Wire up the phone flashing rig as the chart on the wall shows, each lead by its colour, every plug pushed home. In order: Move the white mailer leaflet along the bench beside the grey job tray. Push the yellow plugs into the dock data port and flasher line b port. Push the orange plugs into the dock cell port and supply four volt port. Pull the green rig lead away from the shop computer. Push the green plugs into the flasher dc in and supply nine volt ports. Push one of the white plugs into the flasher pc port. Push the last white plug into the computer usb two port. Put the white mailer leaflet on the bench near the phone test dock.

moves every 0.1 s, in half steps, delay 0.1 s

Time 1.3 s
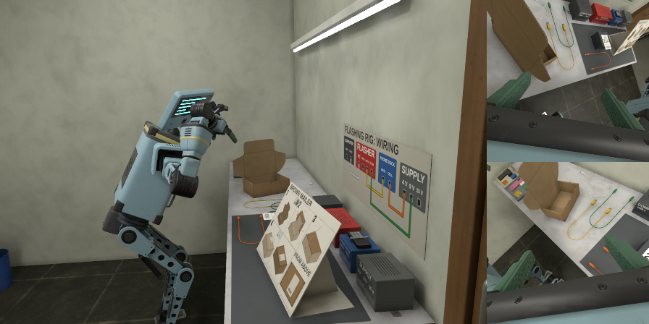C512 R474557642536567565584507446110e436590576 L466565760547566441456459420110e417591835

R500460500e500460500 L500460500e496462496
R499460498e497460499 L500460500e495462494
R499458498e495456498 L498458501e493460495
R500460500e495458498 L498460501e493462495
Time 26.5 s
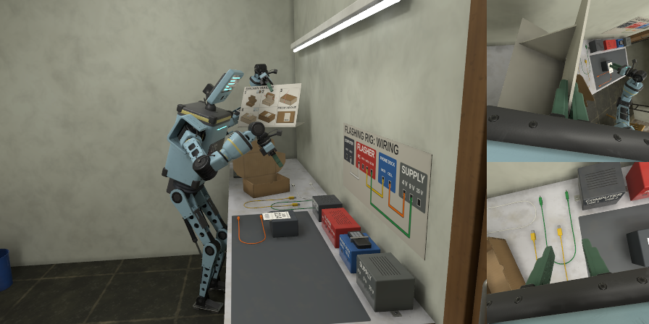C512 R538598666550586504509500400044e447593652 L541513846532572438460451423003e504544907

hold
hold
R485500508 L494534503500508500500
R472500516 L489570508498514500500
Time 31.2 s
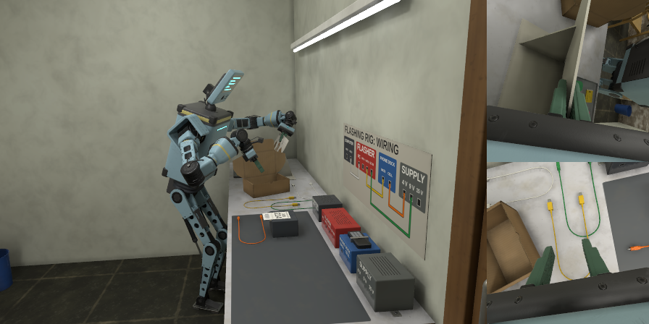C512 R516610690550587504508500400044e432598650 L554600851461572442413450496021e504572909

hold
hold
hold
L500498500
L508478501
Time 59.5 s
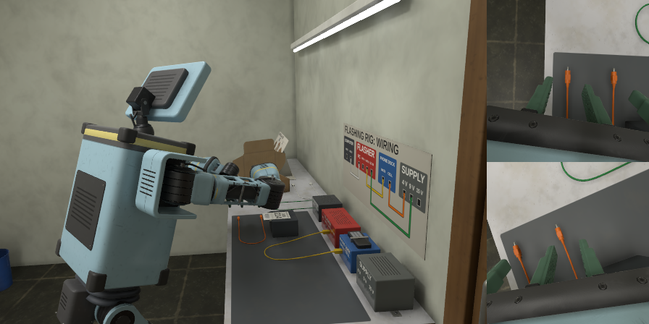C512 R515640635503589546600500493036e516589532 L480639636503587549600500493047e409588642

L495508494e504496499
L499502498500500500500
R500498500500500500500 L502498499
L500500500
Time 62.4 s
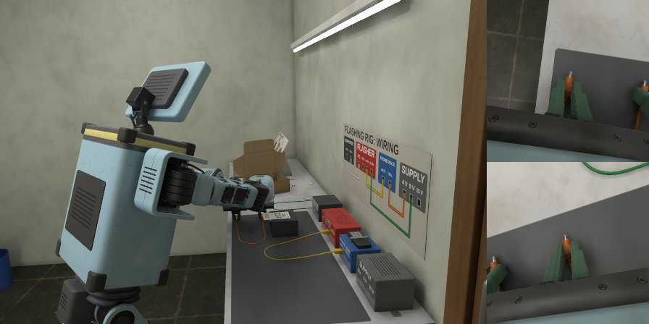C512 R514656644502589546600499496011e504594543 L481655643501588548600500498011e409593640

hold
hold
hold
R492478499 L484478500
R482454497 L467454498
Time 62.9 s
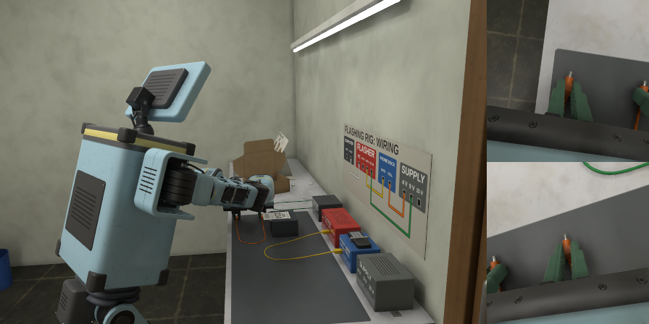C512 R513656643502589545600500496011e504593542 L481654643501588548600501498011e408593641

R463434497 L448436499
R442432493 L435434497500500500500
R440428487500502500500 L436428496500502500500
R451422481498504501500 L450424493500504500500e463448531
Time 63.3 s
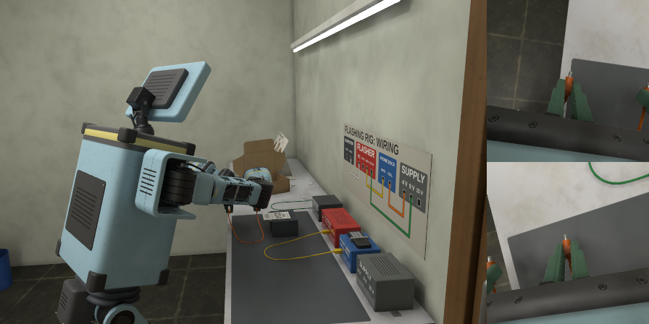C512 R504642643502589546600499496011e509588540 L470641643502587549600499497011e397587648

R476416471498512501500 L477418491498512501500e484432524
R498412463498518501500 L501414489500518503500e499436514
R517414457498522501500 L519414489500522503500
R529412460500524500500 L533412493500524500500e514438501
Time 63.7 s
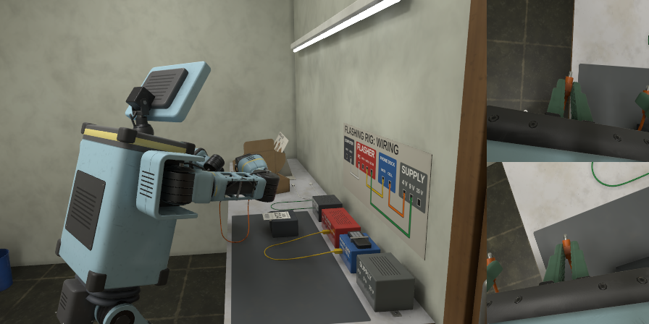C512 R499626637506589545599500488011e514582537 L465626641505588548599500489011e395577652

R537414464500526500500 L543418498500526500500e517428499
R540418467498526501500 L549420503500526500500e519438495
R538426471498524501500 L548428504500524500500e518456493
R533440477500520500500 L539442504500520500500
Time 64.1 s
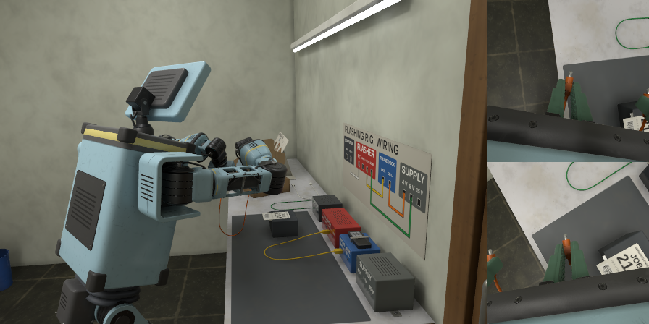C512 R507606628515589543595500467011e521572531 L475605640515588546595500469011e400561651

R520466486500512500500 L524468504502512499500
hold
L501500502
hold
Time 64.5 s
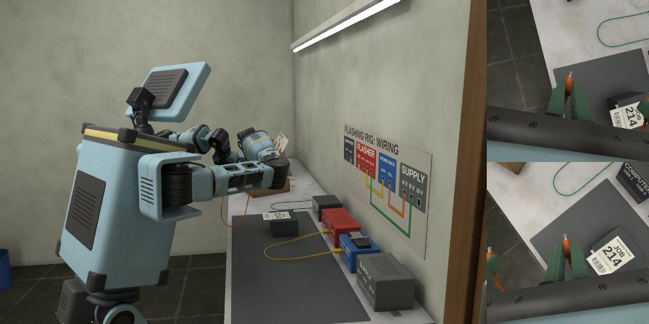C512 R511599626518589542592500461011e522569530 L479599640519587545592500461011e401559650

hold
hold
hold
hold
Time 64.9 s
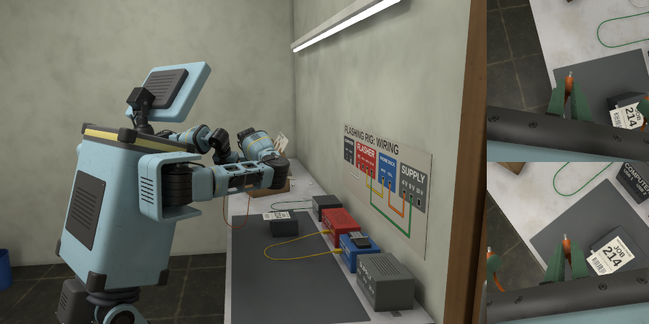C512 R511599626518589542592500461011e522569530 L479599641519587545592500462011e401559650

hold
hold
hold
B500500499
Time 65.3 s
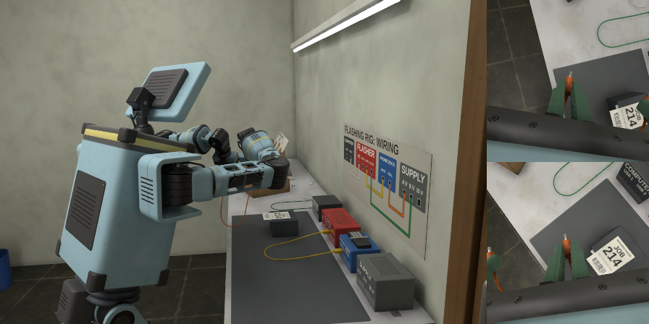C512 R511599626518589542592500461011e522569530 L479599641519587545592500462011e401559650

B501500494
B501499483
B502498471
B503498459
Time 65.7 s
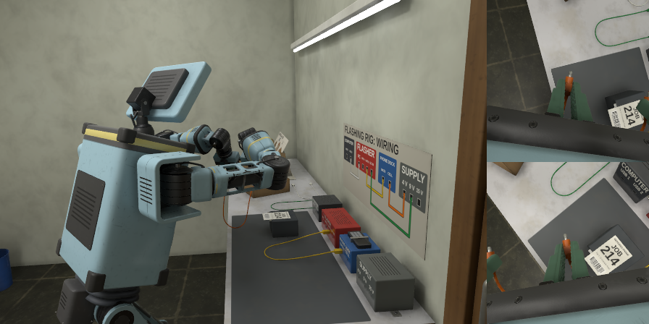C512 R514600622519589542591500458011e522569525 L483600638520587544591500459011e407559650

B504497448
B504496440
B504496433
B504496427
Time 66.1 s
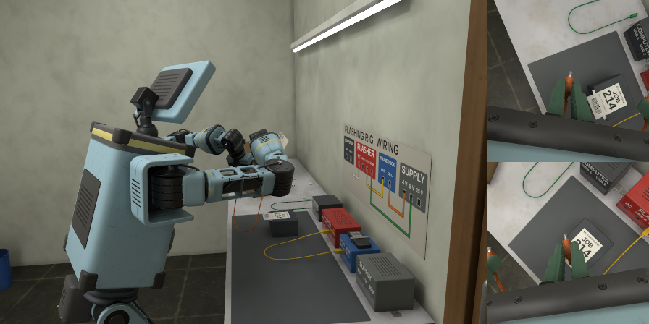C512 R531600603526589538583500444011e523569503 L503600623527587541583500445011e432559647

B505495423
B505495422
B505495422
B505496425
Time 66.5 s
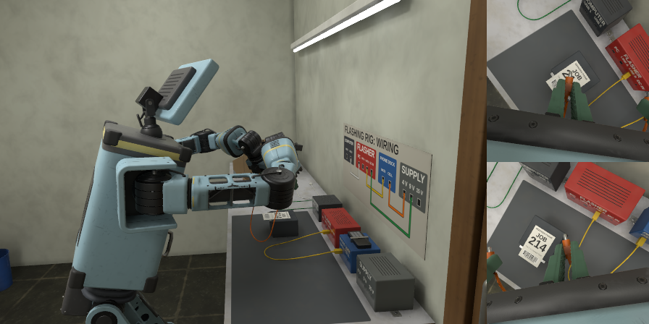C512 R547599574533589532570500428011e520569482 L524599600534587534570500429011e455559639

B505496430
B504496436
B504496444
B503497454
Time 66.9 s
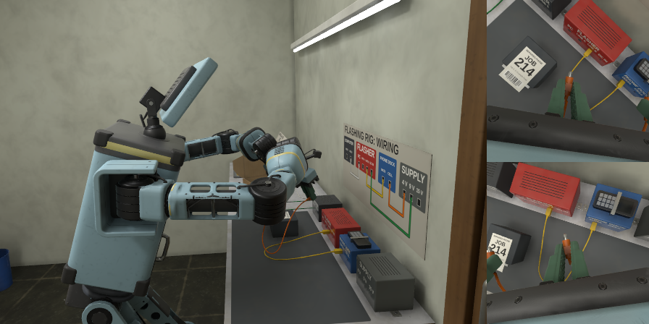C512 R558600542539589525553500415011e512569457 L540599572541587526554500416011e482559625

B502498465
B501499476
B501500488
hold
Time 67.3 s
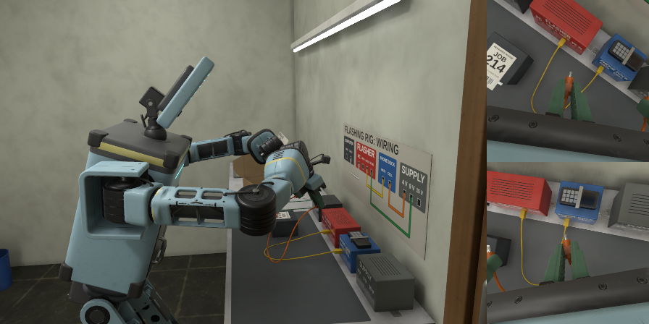C512 R560600524541589520543500410011e505569445 L546599556544587522544500410011e494559615

hold
hold
hold
hold
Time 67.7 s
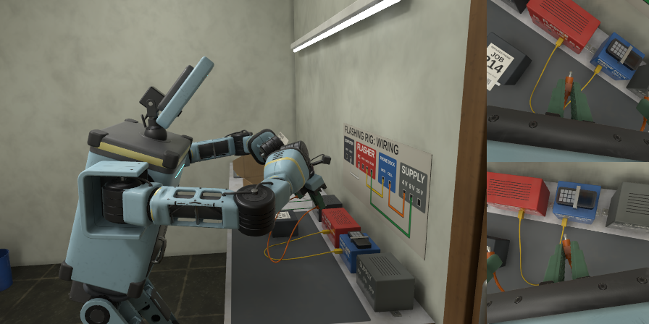C512 R560600523541589520543500410011e505569445 L547599555544587521543500410011e495559615

hold
R507524481500506500500 L515524484500506500500
R514550458500514500500 L527548466500514500500
R523570441500518500500 L538568451500518500500
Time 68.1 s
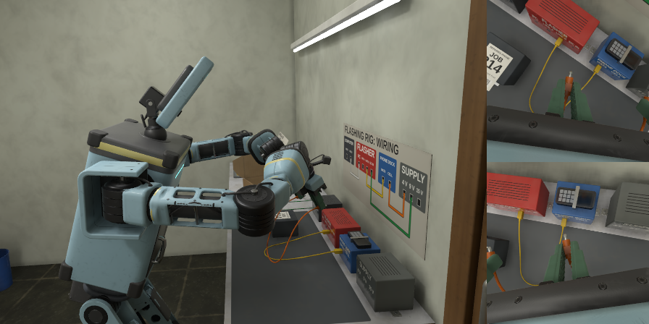C512 R561603521542589518540500408011e504572442 L548603553544587520541500409011e496562612

R526574435498520500500 L543572446500520500500
R524580435498520500500 L543576444500520500500
R522580437500520500500 L541578445498520500500
R520582436500520500500 L541580445498520500500
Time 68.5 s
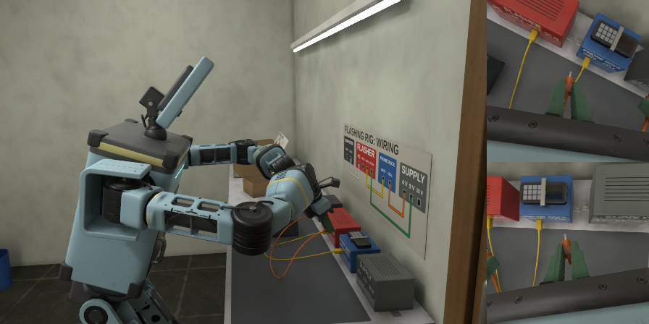C512 R566619507544589511526499403011e501580434 L558619541546588514527501404011e499570602

R520582436500520500500 L539582445500520500500
R519584438500518500500 L539582443500520498500
R519584440500518500500 L539582445498518498500
R518576446500516500500 L534574450498516498500
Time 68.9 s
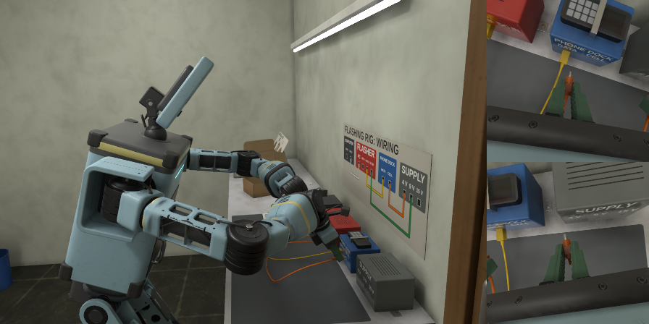C512 R570637493545589505512499401011e497589429 L566636530547588507513501401011e499580589

R515562456500514500500 L528562460498514500500
R508536475 L516536476
L505512493500504498500
hold
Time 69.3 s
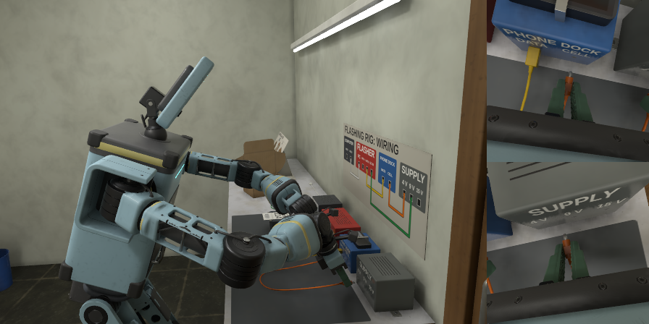C512 R573648485545589501504500400011e495592428 L571647523548588503506500400011e498584581

L500498502500500500500
R500500500
hold
L506500499
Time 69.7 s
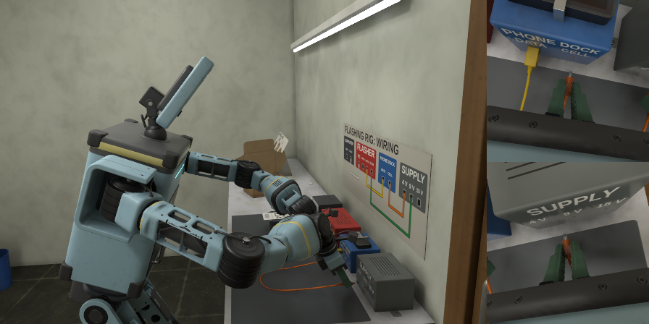C512 R573648485545589501504499400011e495592428 L571647523548588503505501400011e498584581

L516500500
L522500501500498500500
L522500501
L518500501
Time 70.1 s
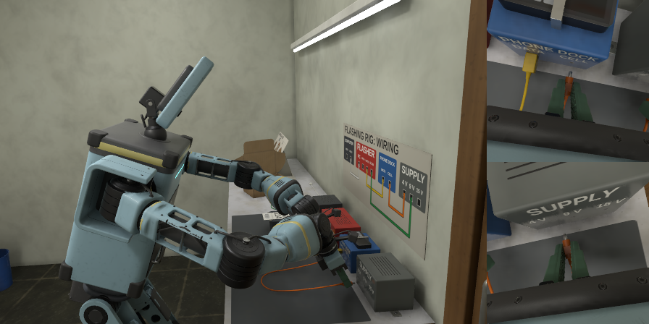C512 R573648485545589501504499400011e495592428 L574647523548588503506501400011e498584578

L516500502
L518500501
L520500501
L522500501
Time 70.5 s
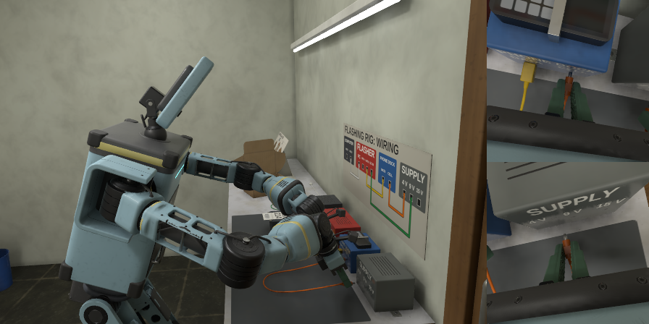C512 R573648485545589501504499400011e495592428 L577647523547588504506501400011e498584574

L524500502
L522500501
L516500500
L514500500
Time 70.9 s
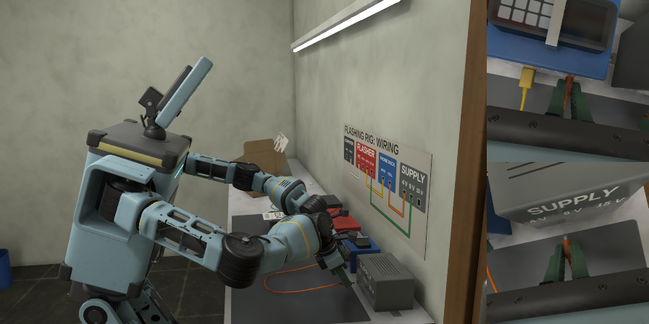C512 R573648485546589501504499400011e495592428 L579647523546588504506501400011e498584572

L508500501
L504500501
L500500500
hold
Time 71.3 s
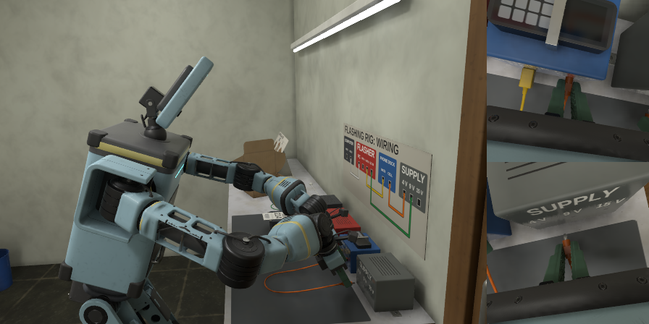C512 R573648485545589501504499400011e495592428 L579647523548588504506501400011e498584574

hold
L500498498500500500512
hold
L500500500
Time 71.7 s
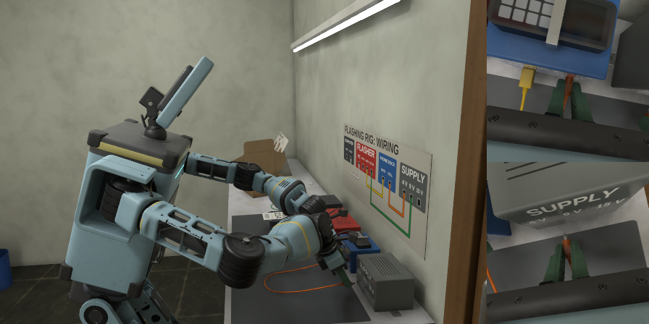C512 R573648485545589501504499400011e495592428 L579647523548588504506501400023e498584574

hold
L498498500
L490478500
R500500502 L481458505
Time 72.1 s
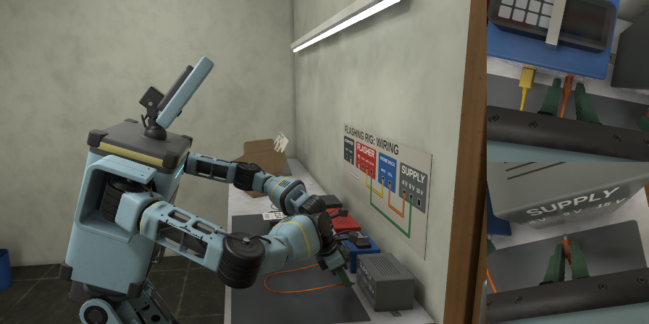C512 R573648485545589501504499400011e495592428 L578646523548588503506501400023e498583575

R498500516 L476446523
R498500530 L472448538
R497500536498500498500 L475454545e504468569
R498500530 L478466541
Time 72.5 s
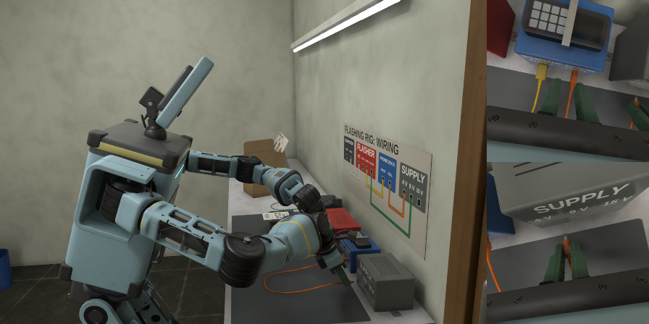C512 R573648489546589501504499400011e497593431 L573635529548587503506501400023e500577589

R499500518 L486482524
hold
L500500500
hold
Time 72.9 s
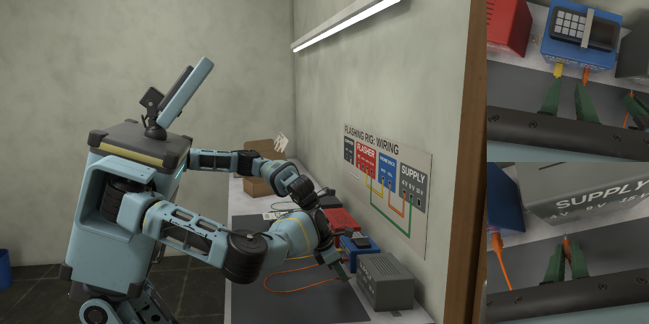C512 R572648493546589501504499400011e497593433 L571632533548588503506501400023e500575593

hold
hold
R510500501500502502500
R520500503502502502500
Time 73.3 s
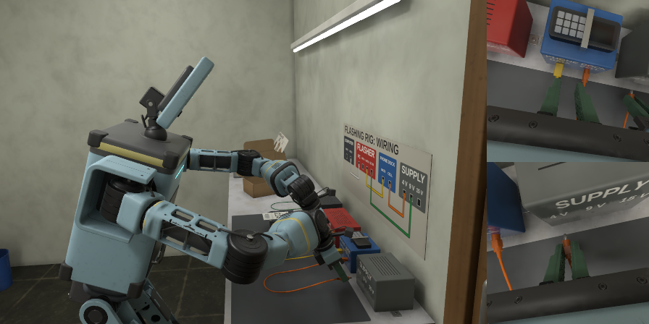C512 R573648493546589501504499400011e497593434 L571632533548588504506501400023e500575593

R522498503
R520500501
R518500501
R518500503
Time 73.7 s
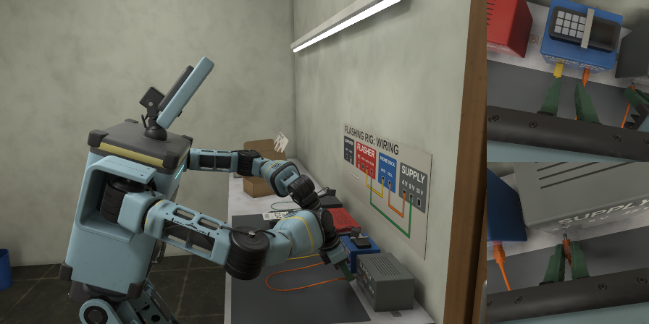C512 R577648493545589501503500400011e499592437 L571632533548588504506501400023e500575593

R518500501
R520502501
R522502501
R524502502
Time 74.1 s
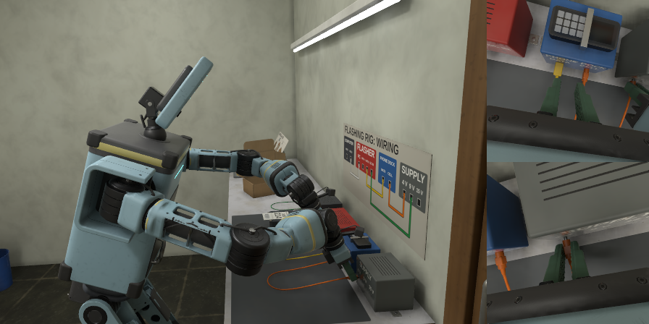C512 R580648493544590501503499400011e499592440 L570631533548588504506501400023e500575593

hold
R514502500
R508502499
R504502501
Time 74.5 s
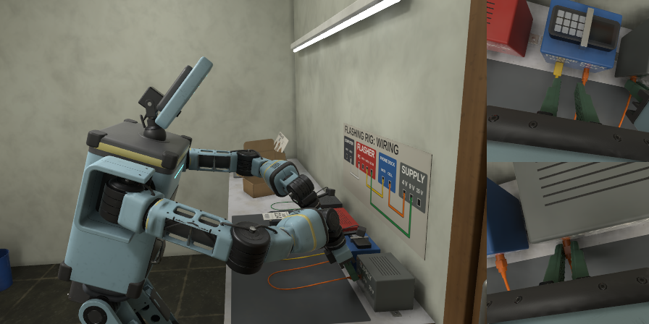C512 R580648493544590501503499400011e500592440 L570631533548588504506501400023e500576593

R500502500
R498502500
hold
hold
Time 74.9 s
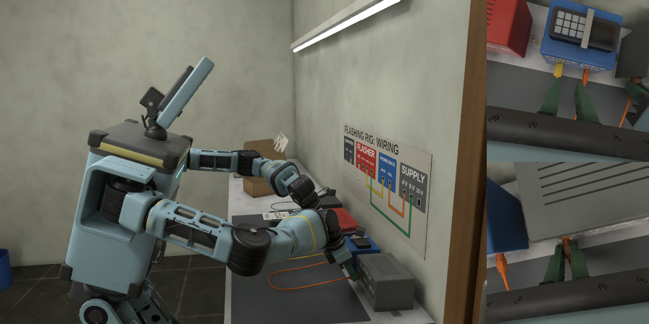C512 R580648493546589501503500400011e499592439 L571632533548588504506501400023e500575593

R498502500500500500512
hold
R500500500
hold
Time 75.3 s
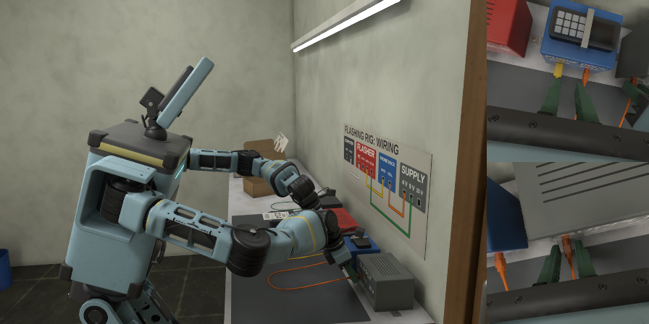C512 R580648493546589501503500400023e499592439 L571632533548588504506501400023e500576593

R498494500
R488474498e502482486
R478450499
R465430501 L500498500
R456428508500500502503 L500496502500502500500
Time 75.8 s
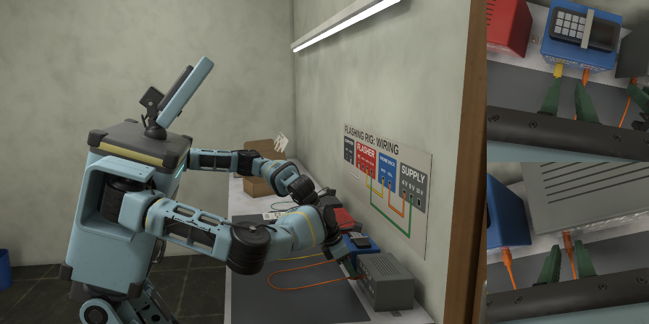C512 R577641493546589501503500400023e499588434 L571631533548588503506501400023e500575593

R454428521500506500500 L504472511500506498500
R454440538498510500503 L507450519498512498503
R450450553498514500500 L512444526498516498500
R448458565500518500500 L520450529501518496500
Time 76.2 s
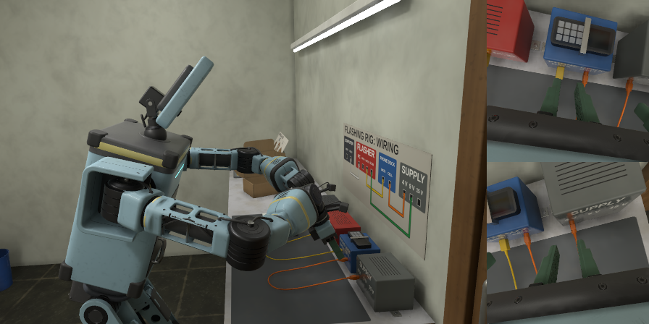C512 R567627499546589499498499400029e501583435 L572624536549587500500500400026e499571598

R452466562500516498500 L520460525501518496500
R460476551500512498500 L517468523498516498500
R475486529500508500500 L510482514
hold
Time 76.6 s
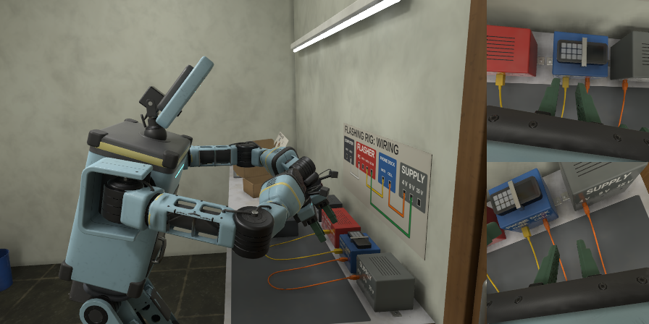C512 R557620511547588494488500401029e503582443 L576616541550586494488500401026e498568603

hold
hold
hold
B501502502
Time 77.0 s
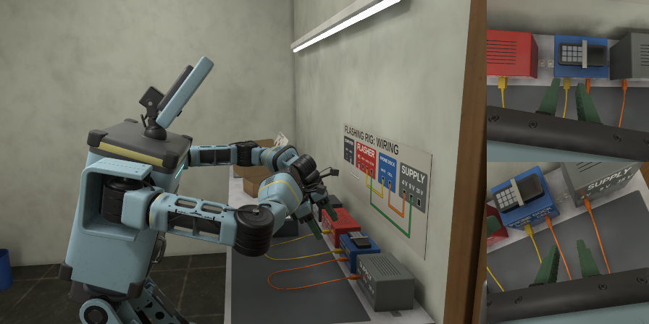C512 R557620511547588494487500401029e503582444 L576616541550586494488500401026e498568603

B503506504
B505510506
B506513508
B508517511
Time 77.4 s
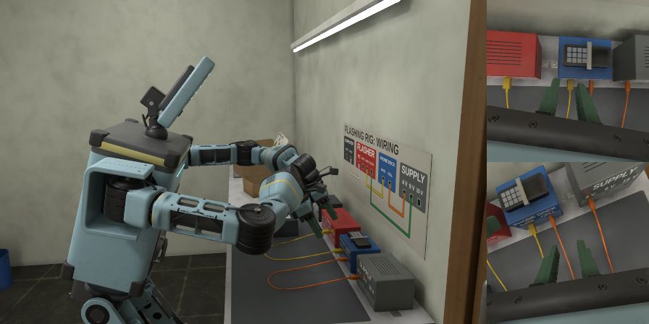C512 R559620516547588494488500401029e506582449 L577616546551586494489500401026e499568608

B510521513
B511524515
B512527517
B514530519
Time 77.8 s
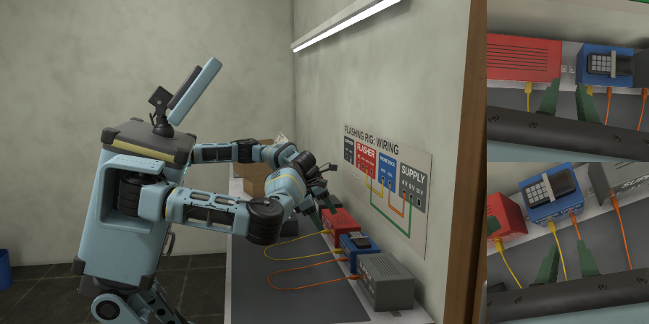C512 R562620532547588496492500400029e513582464 L580616562551586496493500400026e499568623

B515532520
B516534521
B516536523
B517538524
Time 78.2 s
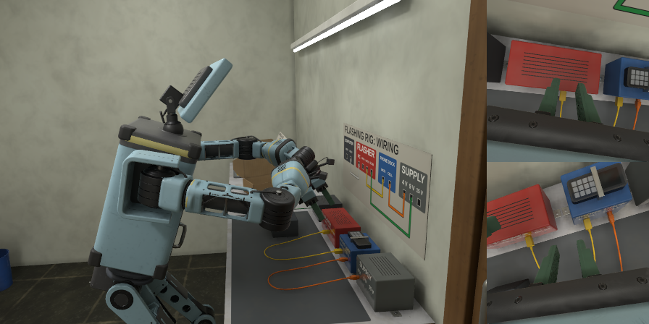C512 R567620556547588499499500400029e522582485 L582616587551586500499500400026e498568643

B517539524
B518539525
B518539525
B518539525
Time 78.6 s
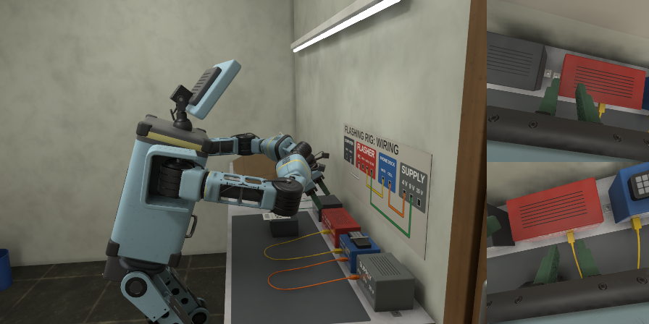C512 R571620585547588503506500400029e531582511 L583616618551586503507500400026e495568667

B517538524
B517537523
B516536523
B516535522
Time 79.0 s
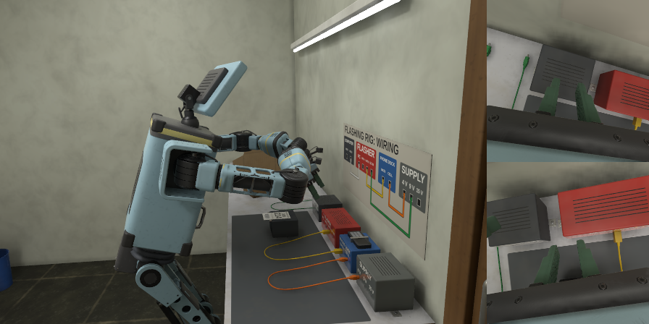C512 R572620613547588506513500401029e538582537 L582616647550586507514500401026e491568689

R500500500 B515532520
B514529518
B512526517
B511523515
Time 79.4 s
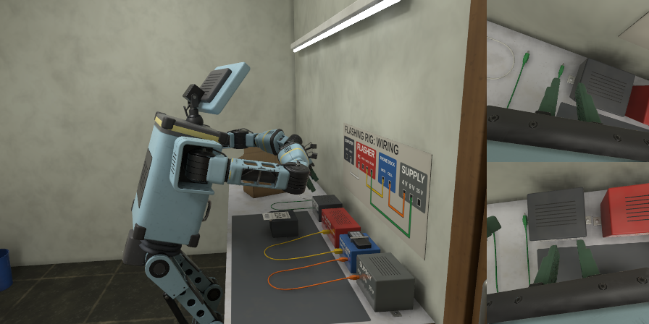C512 R572620637546588509519500402029e542582557 L580616671550586510520500402026e486568707

B509520513
B508517510
B506513508
B504509505
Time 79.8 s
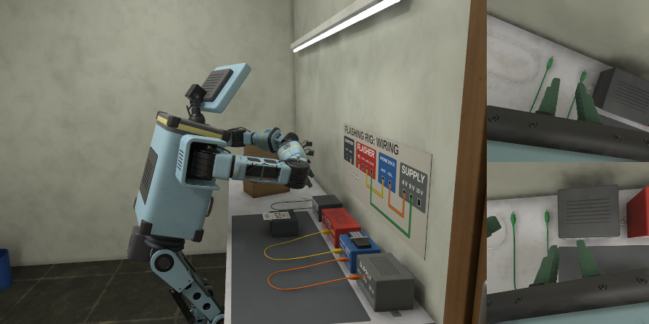C512 R571620651546588510522500403029e544582569 L578616685549586512523500403026e483568717

B502505503
hold
hold
hold
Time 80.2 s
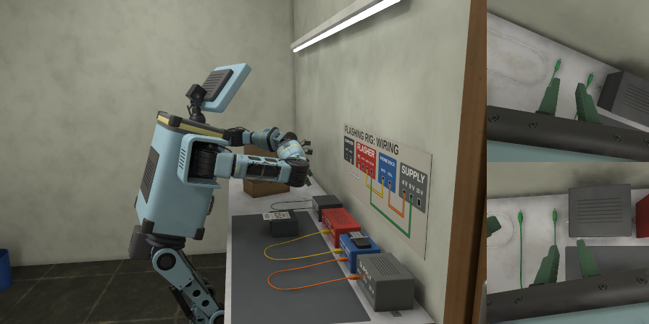C512 R571620654546588511523500403029e544582571 L577616688549586512524500403026e483568718

hold
hold
R490526513501506498500 L506524510501506498500
R480554528501512498500 L512550520501514498500
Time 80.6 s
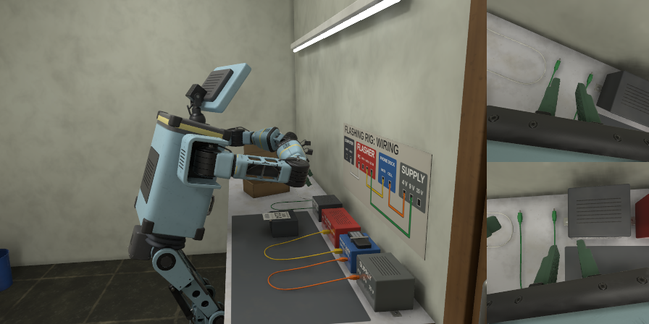C512 R571620654546588511523500403029e544582571 L577616688549586512524500403026e483568718

R474576543501516498500 L515572531501520498500
R475580548501520498500 L521572537500522496500
R477576545499518497500 L519568536500518496500
R481560538499514497500 L516556529500514496500
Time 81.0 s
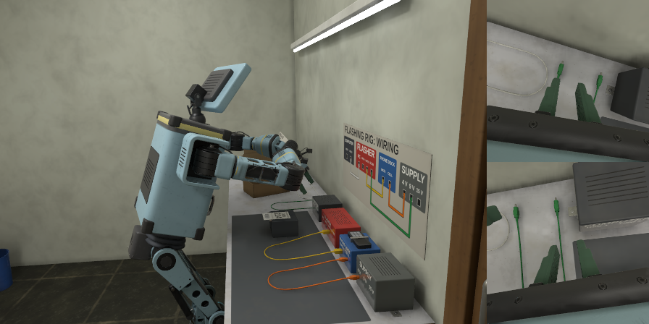C512 R566634662548587506512500401029e539589581 L581629694552585506511500401026e481576719

R490534522501508498500 L509532517499510497500
hold
R500500500
hold
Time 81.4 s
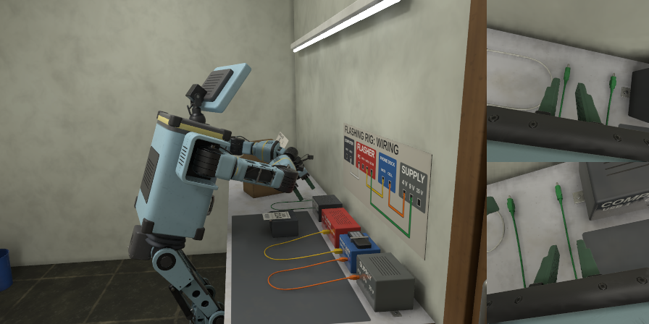C512 R564643667550587502505500400029e535593588 L583637698554584502504500400026e480580719

hold
hold
R511518501
R521538503
